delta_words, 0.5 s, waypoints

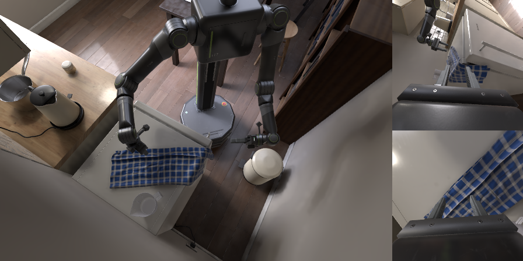R -277 1035 340, 5 100 1, 79 -4 -61, 60. L 216 1047 395, -99 16 1, 15 95 26, 37. Camera 1103, 1 92 40, 100 -1 0

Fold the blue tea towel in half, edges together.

R left 64 down 6 away 3 tipnear 1 ccw 25 tipleft 2 open 12 L right 0
